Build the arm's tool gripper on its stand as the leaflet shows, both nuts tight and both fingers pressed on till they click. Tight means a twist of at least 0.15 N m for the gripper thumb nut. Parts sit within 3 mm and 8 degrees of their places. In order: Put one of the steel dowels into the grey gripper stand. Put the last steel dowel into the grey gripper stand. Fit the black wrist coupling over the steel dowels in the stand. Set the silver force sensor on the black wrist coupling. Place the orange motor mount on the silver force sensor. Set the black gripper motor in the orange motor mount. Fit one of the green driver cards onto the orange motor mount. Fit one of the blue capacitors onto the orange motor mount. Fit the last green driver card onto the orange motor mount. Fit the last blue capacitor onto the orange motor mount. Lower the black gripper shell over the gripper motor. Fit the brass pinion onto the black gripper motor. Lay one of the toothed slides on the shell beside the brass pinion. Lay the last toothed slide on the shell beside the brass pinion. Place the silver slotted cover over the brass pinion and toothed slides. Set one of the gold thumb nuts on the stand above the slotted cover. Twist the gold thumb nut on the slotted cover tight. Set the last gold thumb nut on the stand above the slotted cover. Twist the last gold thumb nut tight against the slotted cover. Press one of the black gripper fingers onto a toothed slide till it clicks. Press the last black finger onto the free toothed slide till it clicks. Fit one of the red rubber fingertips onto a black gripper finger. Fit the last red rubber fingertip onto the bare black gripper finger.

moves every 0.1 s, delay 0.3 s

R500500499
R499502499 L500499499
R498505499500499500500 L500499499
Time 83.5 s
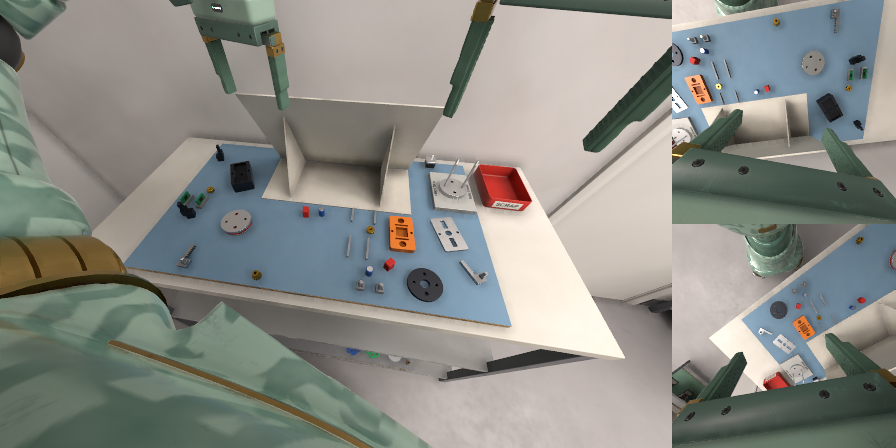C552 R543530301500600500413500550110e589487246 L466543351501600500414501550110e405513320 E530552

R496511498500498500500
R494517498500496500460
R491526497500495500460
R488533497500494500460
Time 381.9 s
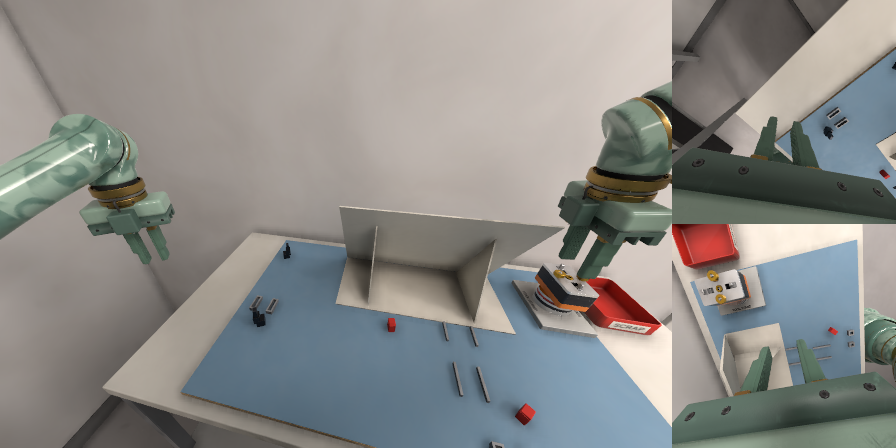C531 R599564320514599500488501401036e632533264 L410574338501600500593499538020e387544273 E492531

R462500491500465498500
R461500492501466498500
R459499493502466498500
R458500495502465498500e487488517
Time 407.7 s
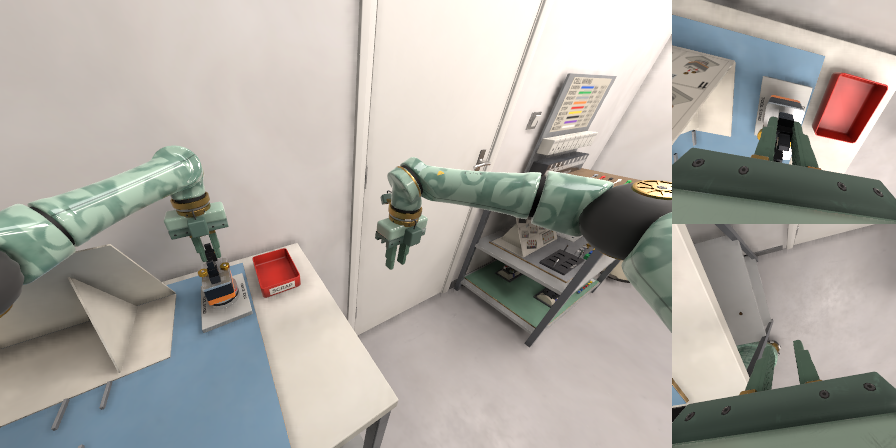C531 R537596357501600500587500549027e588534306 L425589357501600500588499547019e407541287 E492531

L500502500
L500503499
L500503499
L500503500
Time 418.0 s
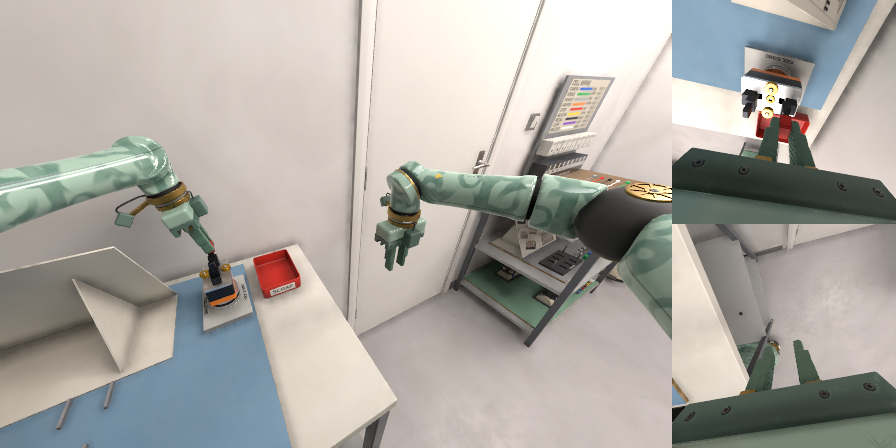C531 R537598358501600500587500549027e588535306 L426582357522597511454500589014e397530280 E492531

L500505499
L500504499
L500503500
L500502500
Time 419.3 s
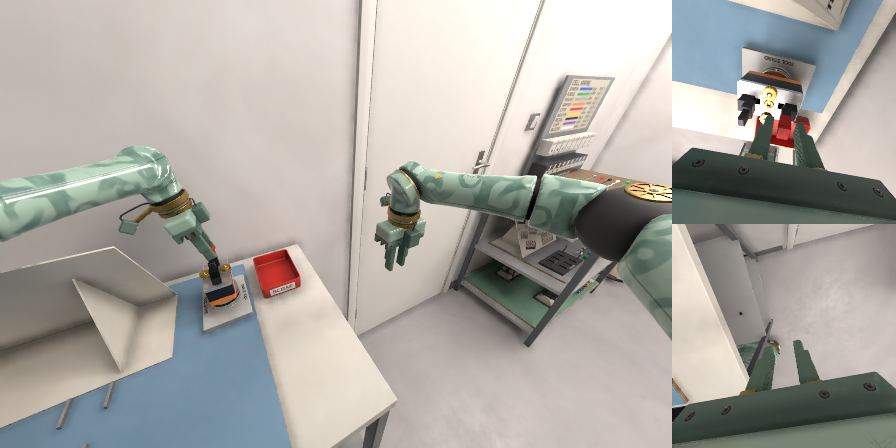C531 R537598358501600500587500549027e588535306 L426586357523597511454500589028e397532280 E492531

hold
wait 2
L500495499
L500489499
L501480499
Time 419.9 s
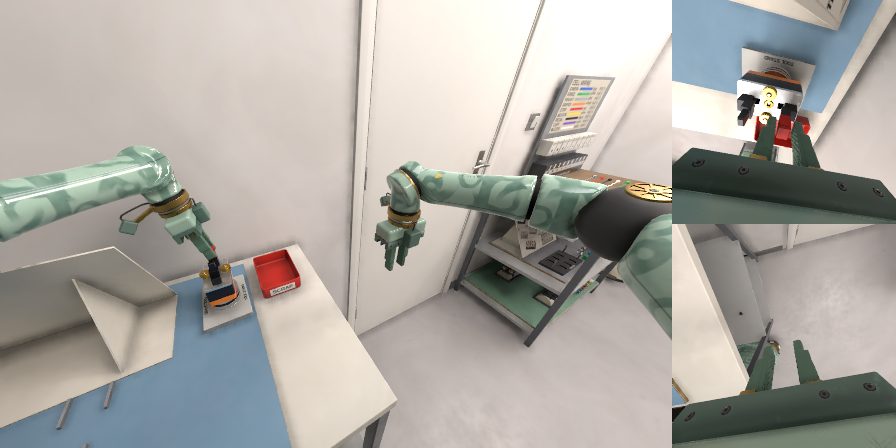C531 R537598358501600500587500549027e588535306 L426586357523597511454500589022e397533280 E492531

L501475497
L504475492500500501500
L507480486500499501514
L510488477499499501500e487485486
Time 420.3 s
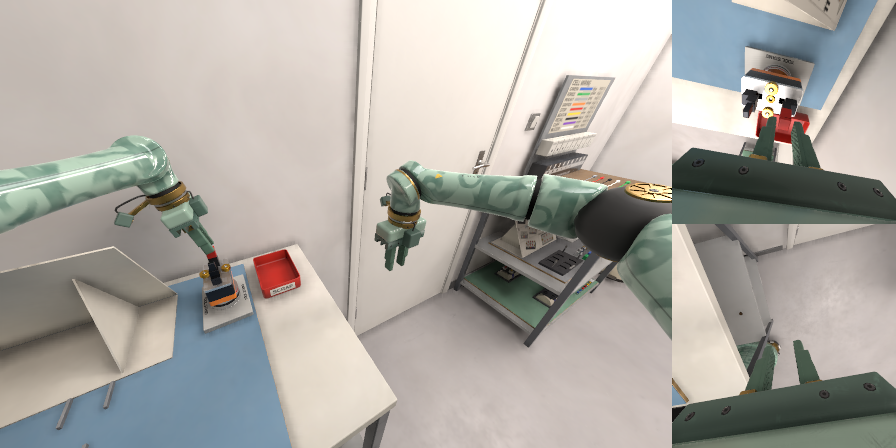C531 R537598358501600500587500549027e588535306 L426580357523597512453500589022e397531280 E492531

L513494469499499501500
L514498463498499502500
L513498459498499502500
L510499458498498502500
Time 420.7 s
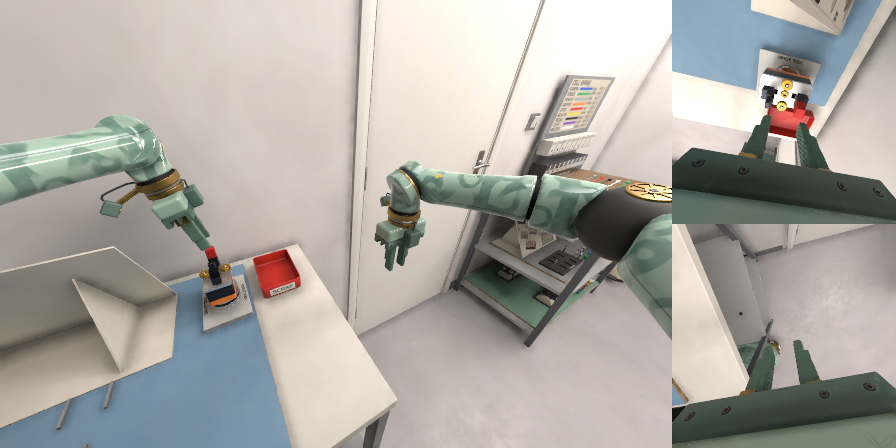C531 R537598357501600500587500549027e588535306 L429573350521597512452500588036e394525276 E492531

L506499458498498502500
L502499459498499502500
L498498460498499502500
L494498462498499502500e486493476
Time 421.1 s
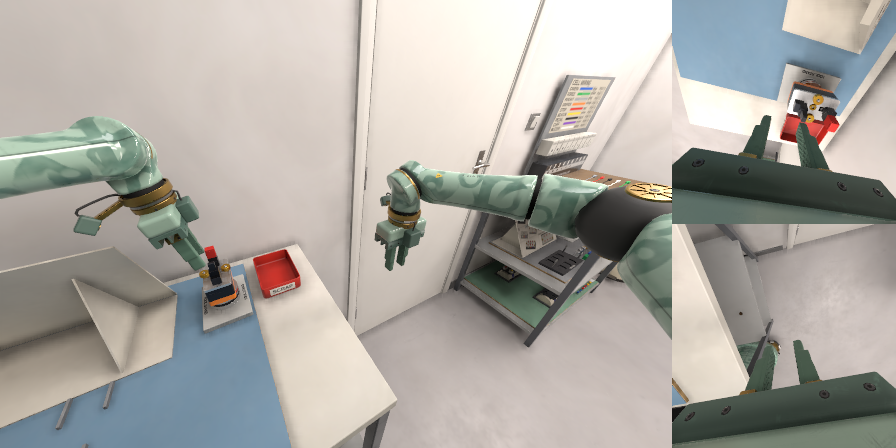C531 R537598357500600500587500549027e588535306 L434573333517598511450499587036e386521267 E492531

L491499463497498502500e486496476
L487499464497498502500e484501474
L483499465497499502500e483504472
L478500466498499502500e484505470
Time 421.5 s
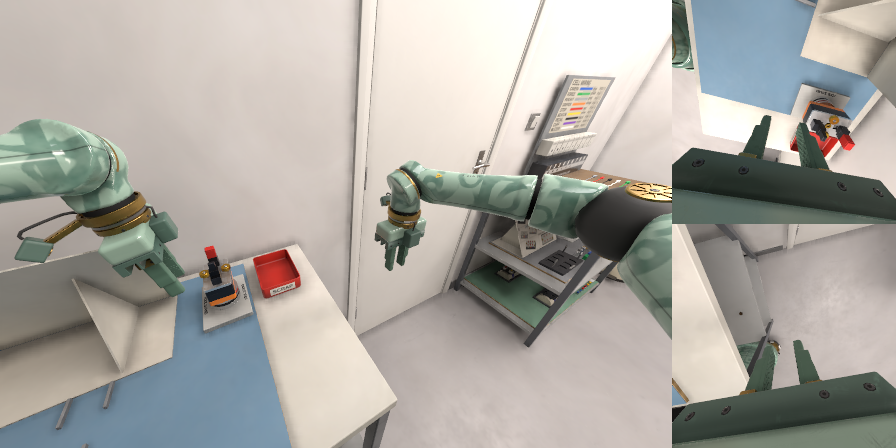C531 R537598357500600500587500549027e588535306 L433572317514599509449499586036e380519257 E492531

L475503467498498502500
L471509469498498503500
L467516470497499503500
L462524471497499502500
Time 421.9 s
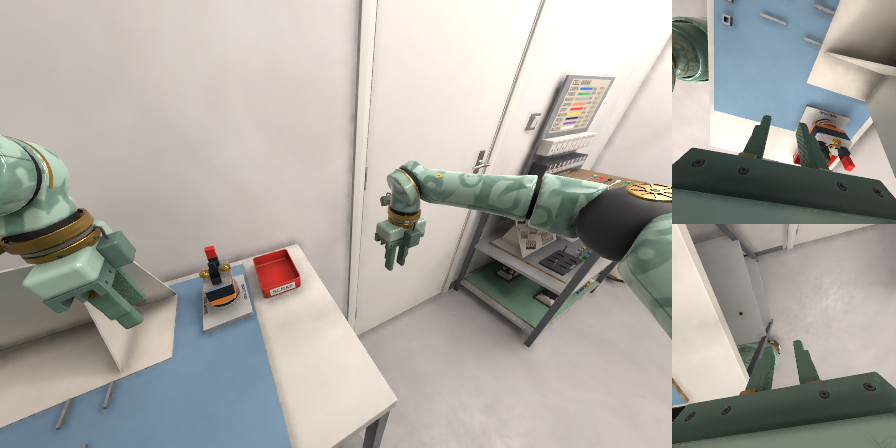C531 R537598357500600500587500549027e588535306 L425572303511599507446500584036e373520246 E492531

L458530472498498502500
L454534473498498503500
L451536475498498503500
L447538476498499503500
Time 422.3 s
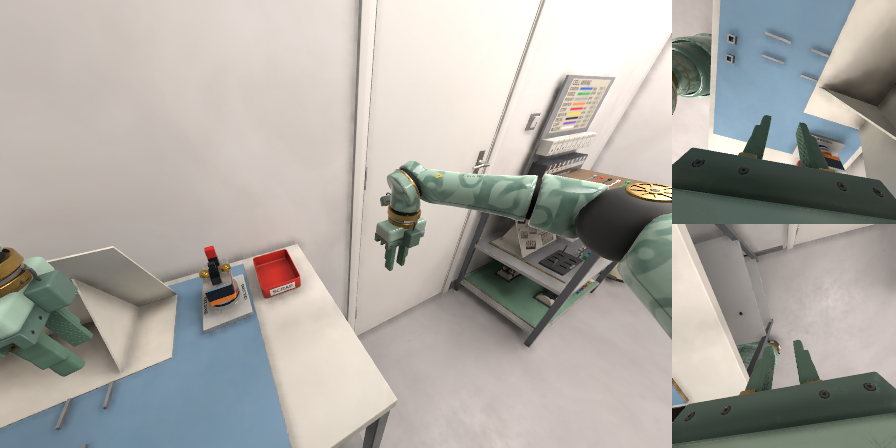C531 R537598357500600500587500549027e588535306 L410580291508600505445500583036e366529231 E492531

L444538477498499503500
L440537478498498503500
L439535479498498503500
L445530482498499503500
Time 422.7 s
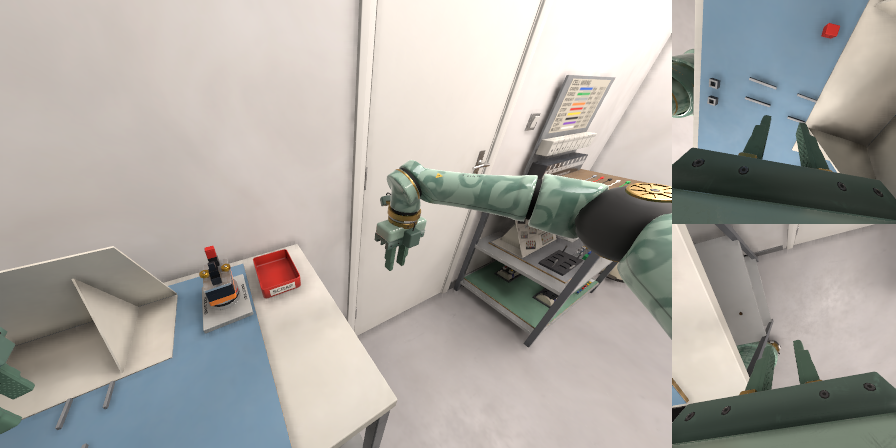C531 R537598357500600500587500549027e588535306 L390595281505600503443500582036e363544213 E492531

L453525486499499503500
L466517491499499502500
L479510494
L490505497
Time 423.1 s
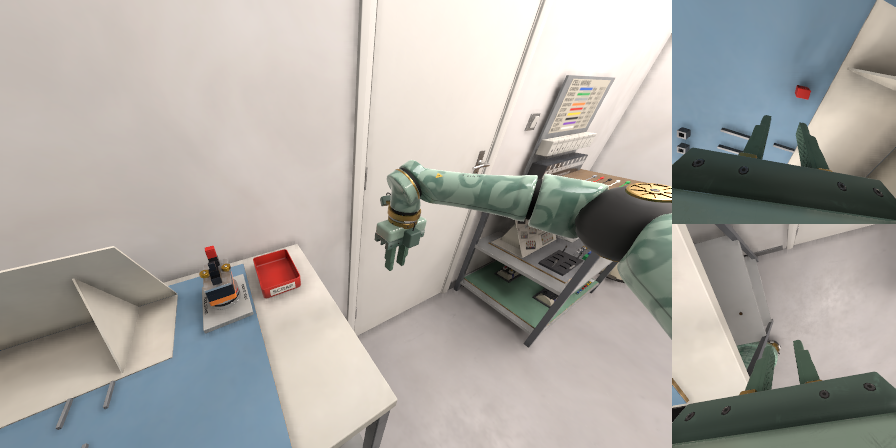C531 R537598358501600500587500549027e588535306 L367609274502600501441500581036e365552201 E492531

hold
L499500499500500501500
hold
L499500500
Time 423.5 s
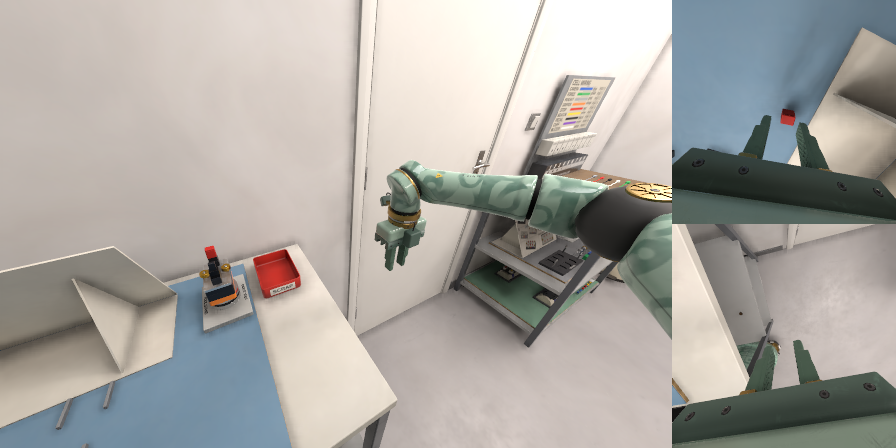C531 R537598357501600500587500549027e588535306 L359613272501600501440500580036e365553200 E492531

L499506500
L498512501
L498516501
L498516501
L498511500e498494503
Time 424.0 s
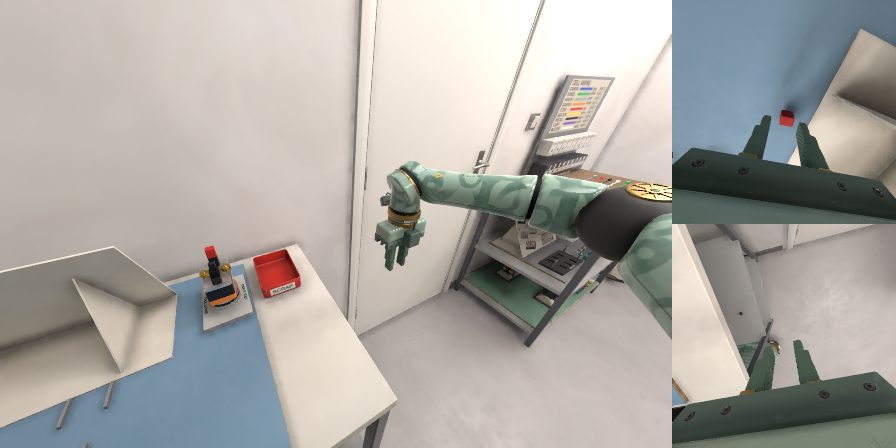C531 R537598357501600500587500549027e588535306 L359614272501600501440500580036e365553200 E492531

L499505500
hold
hold
L500499499500499500473
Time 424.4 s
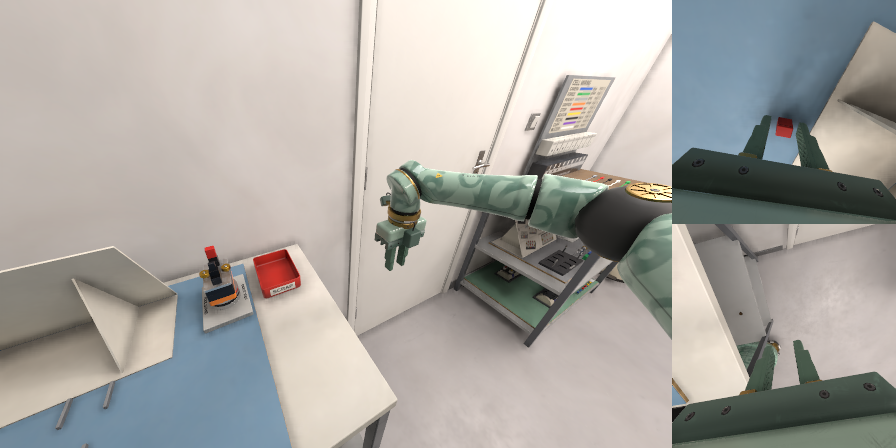C531 R537598357501600500587500549027e588535306 L358620273501600501440500580036e365552201 E492531

hold
hold
hold
hold
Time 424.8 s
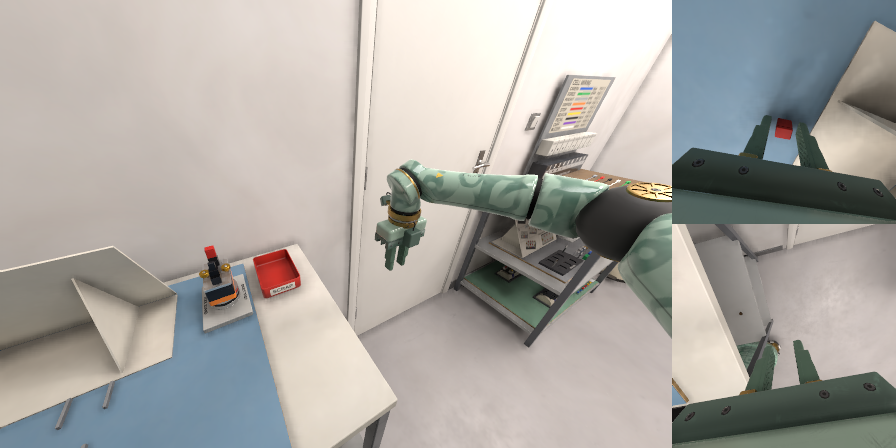C531 R537597357501600500587500549027e588534306 L358620273501600501440500580022e364551201 E492531

hold
L506496501500502500500
L512490503500504500500
L522481507500507500500
L532472511500511500500
L543464516500515500500
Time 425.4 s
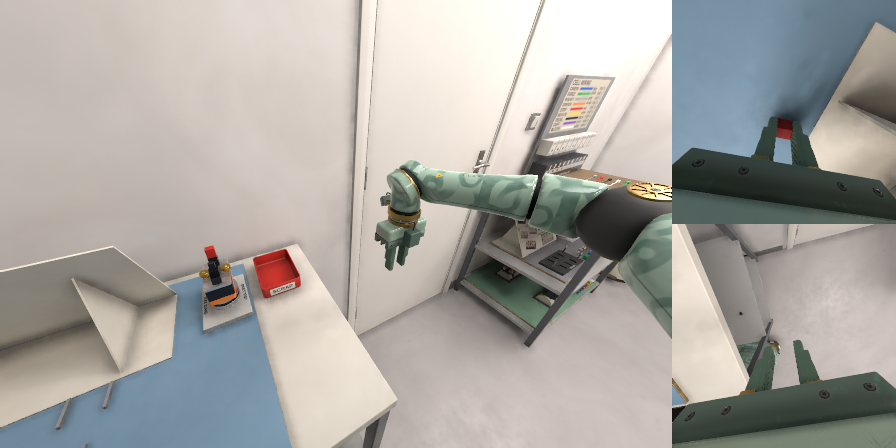C531 R537597357501600500587500549027e588535306 L359619273501600501440500580019e364551201 E492531

L550459519500518500500
L553457522500520500500
L553457523499521499500
L550456525499521499500e500475545
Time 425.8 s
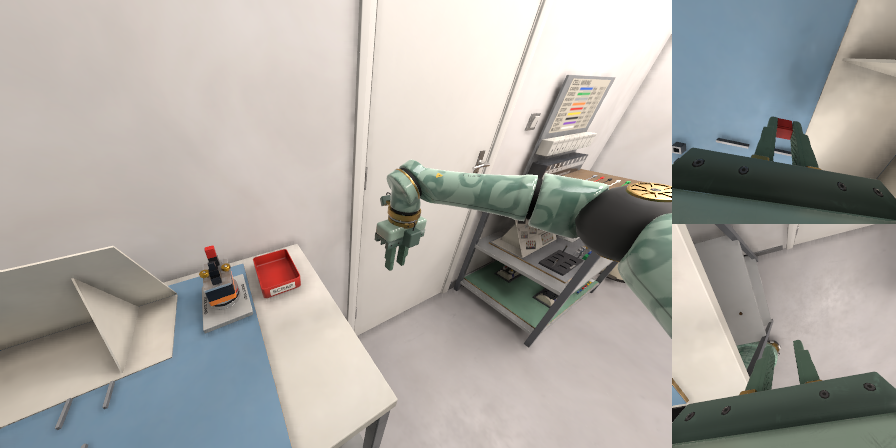C531 R537597357501600500587500549027e588534306 L371609277500600501453499588019e364549205 E492531

Re499499500 L547457526500521499500e505470546
L545463527500521499500e509469546
L541471527500520499500
L538480529500520500500
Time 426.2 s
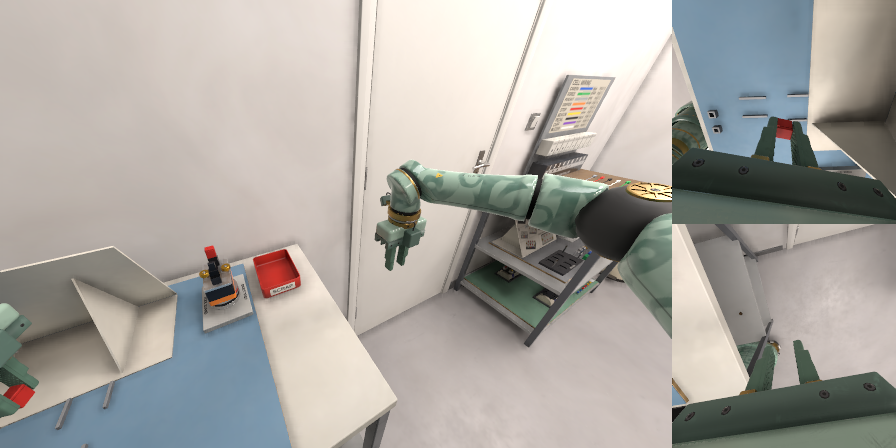C531 R537598357501600500587500549027e588535306 L393591287500600500481499598019e363542220 E492531

L535489529500521500500
L532496529500521499500
L528499530501520499500
L525500532501521499500
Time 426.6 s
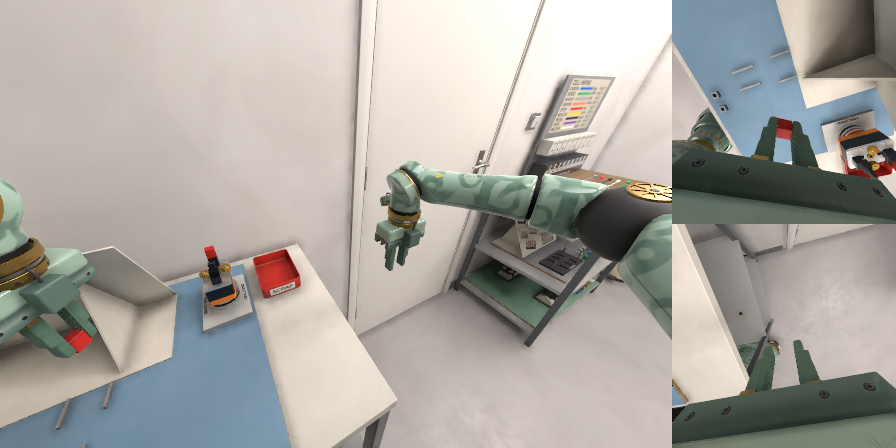C531 R537598357501600500587500549027e588535306 L410578298500600500510500599019e368530239 E492531

L523500533501521500500
L519501534501520500500
L516501535501520500500
L513501536501521500500
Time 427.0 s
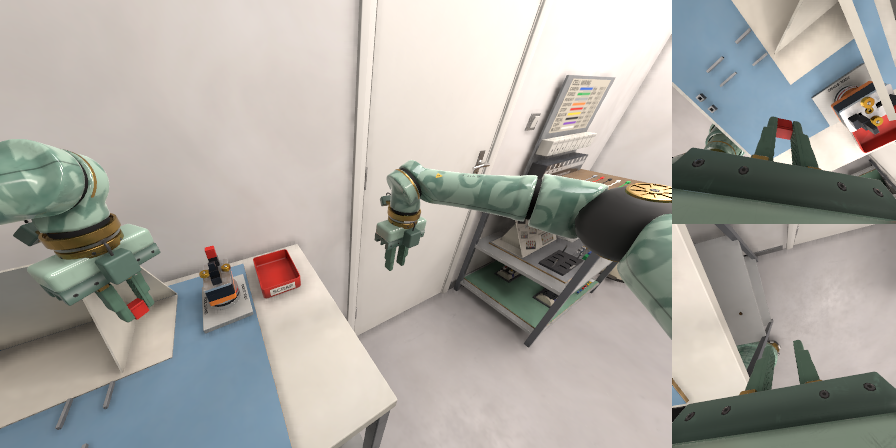C531 R537598357501600500587499549027e588535306 L422577311501600500540500592019e375527256 E492531

L510500536501521500500
L507500536501520500500
L504501535501519500500
L501502531501516500500
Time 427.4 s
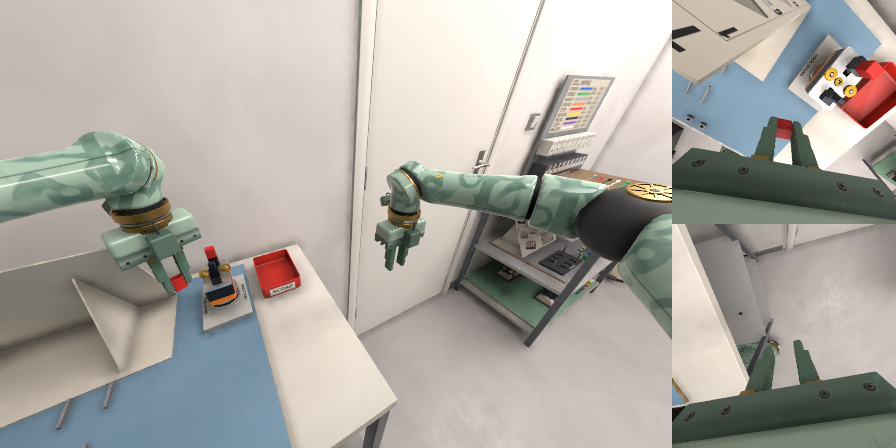C531 R537598357501600500587499549027e588535306 L430578325501600499565500576019e385528269 E492531

L499503525501513500500
L498504517502509500500
L498505510501505500500
L498503505501502500500
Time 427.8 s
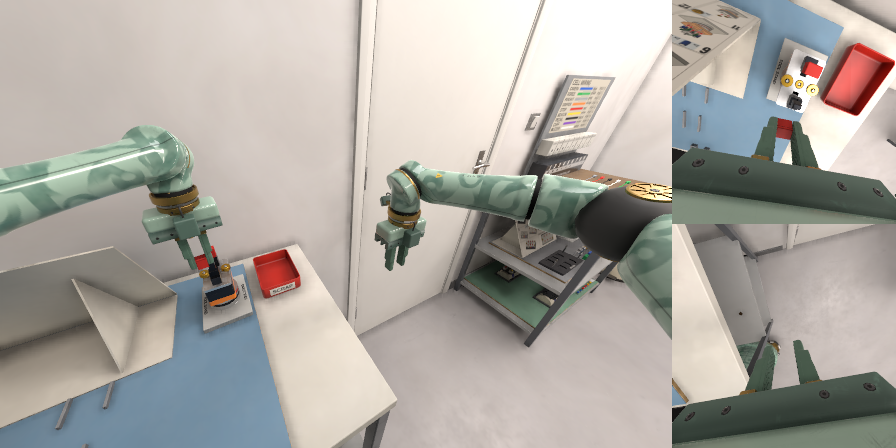C531 R537598357501600500587500549027e588535306 L432578340501600499583500555019e395532278 E492531

L499502501
hold
hold
hold
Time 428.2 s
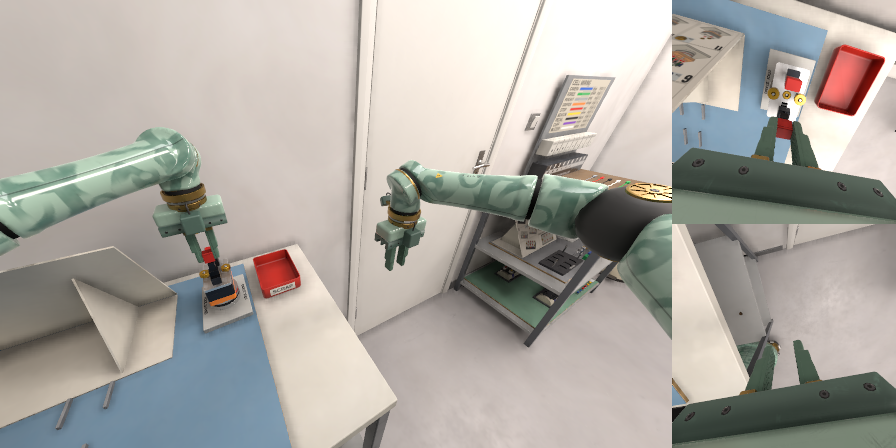C531 R537598357501600500587500549027e588535306 L432580345501600500588499547019e398534281 E492531

L500501500
L500502500
L500503499
L500502499
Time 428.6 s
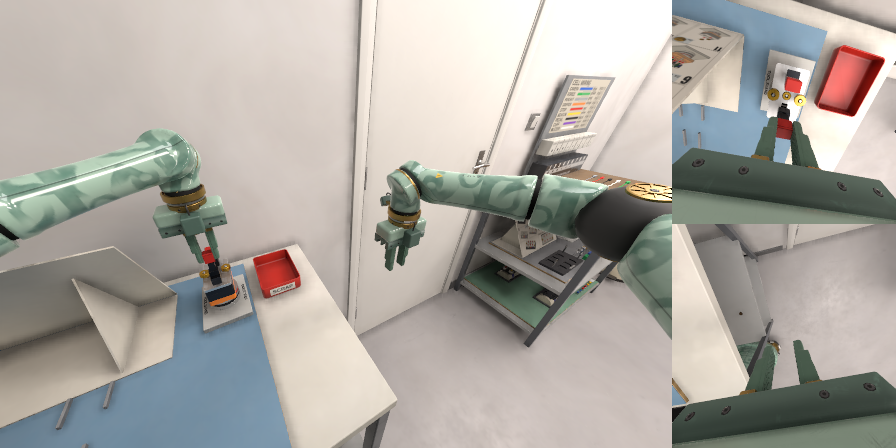C531 R537598357501600500587500549027e588535306 L432580345501600501588499547019e398535281 E492531

L500502499
L500502500
L500502500
L500502499
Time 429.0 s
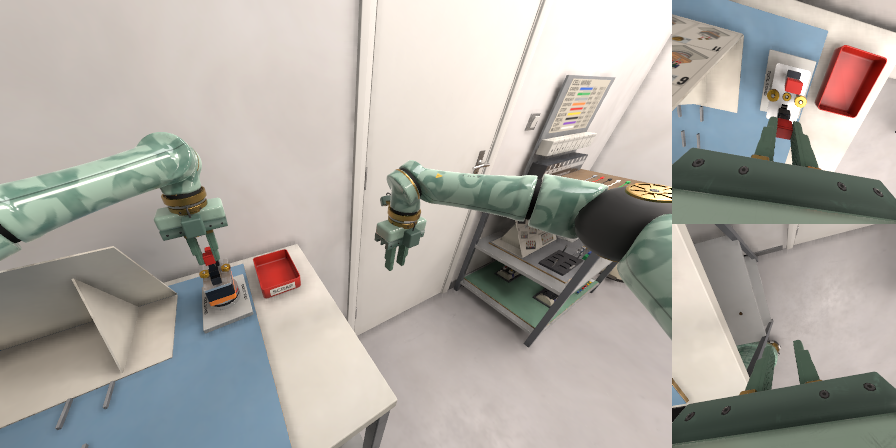C531 R537598357501600500587500549027e588535306 L432581345501600501588499547019e397535281 E492531

L500503499
L500505499
L500505499
L500505499
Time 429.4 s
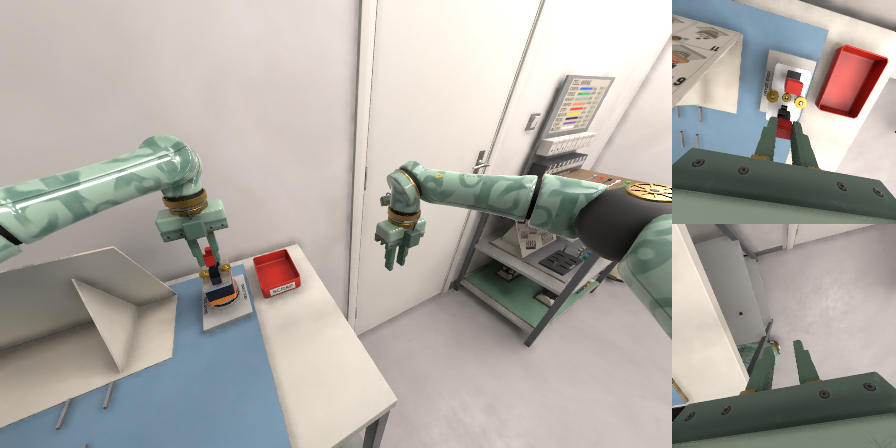C531 R537598357501600500587500549027e588535306 L432582345501600501588499547019e397536281 E492531

L500504500
L500504500
L500504499
L500503499
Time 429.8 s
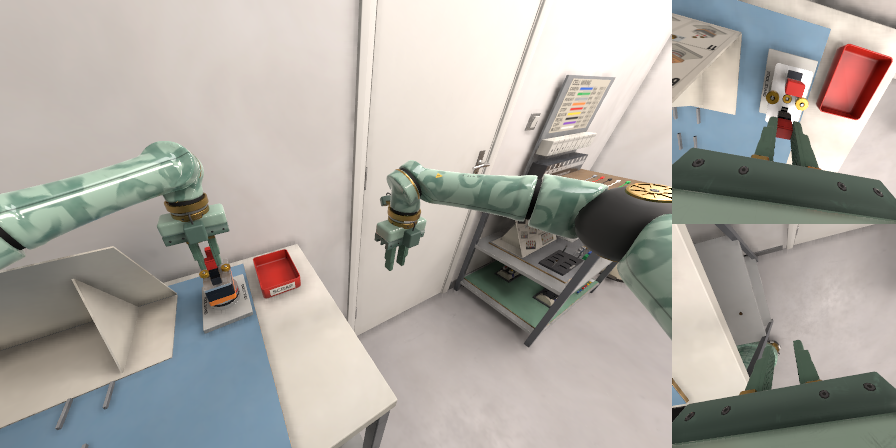C531 R537598357501600500587500549027e588535306 L432585345501600501588499547019e397537281 E492531

L500503499
hold
L500503500
hold
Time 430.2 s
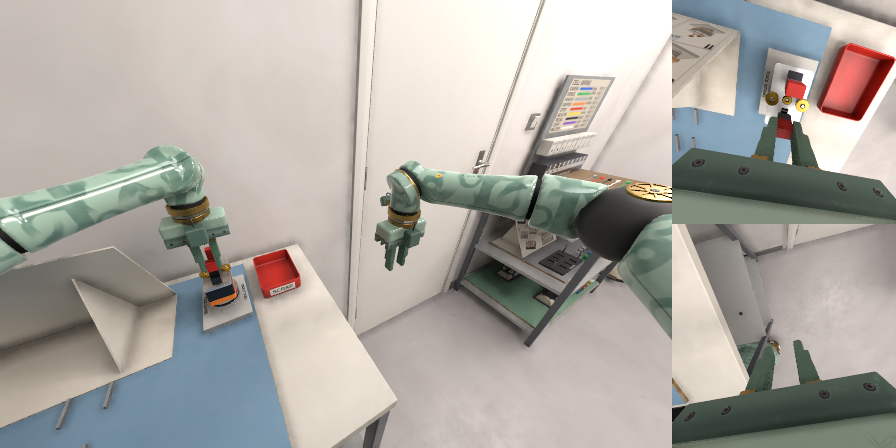C531 R537598357501600500587500549027e588535306 L432586345501600501588499547019e397538281 E492531

hold
L500502499
L500500499500500500514
L500500500500500500508
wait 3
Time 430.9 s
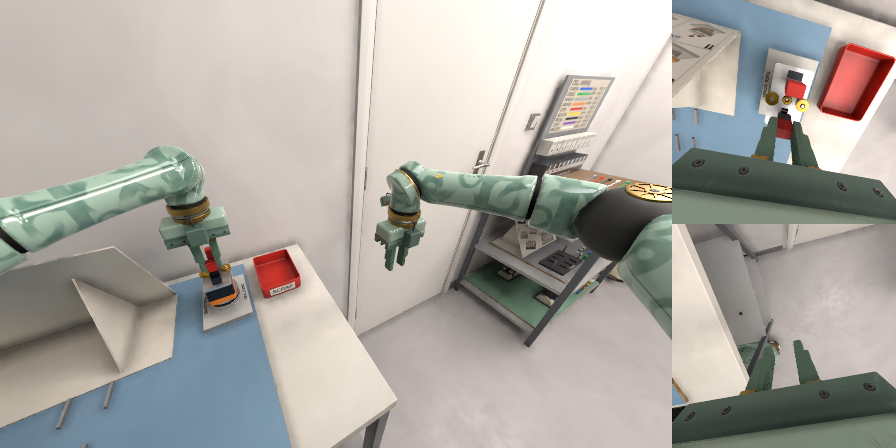C531 R537598357501600500587500549027e588535306 L432586345501600501588499547027e397538281 E492531

hold
L500493499
L500485498e500487498
L503477493e499482497
L505473487500499500500
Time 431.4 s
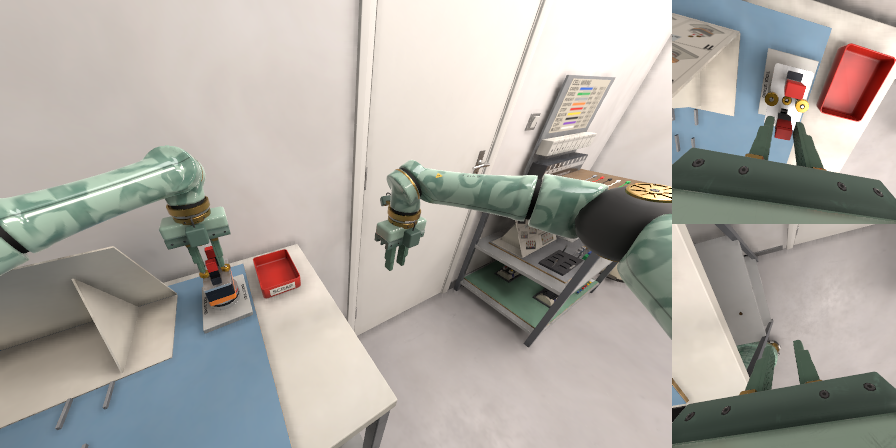C531 R537598357501600500587500549027e588535306 L432586345501600501588499547027e397538281 E492531

L507479477500498500500
L507488468500497500540
L504496459499496500540
L499498453499496500540
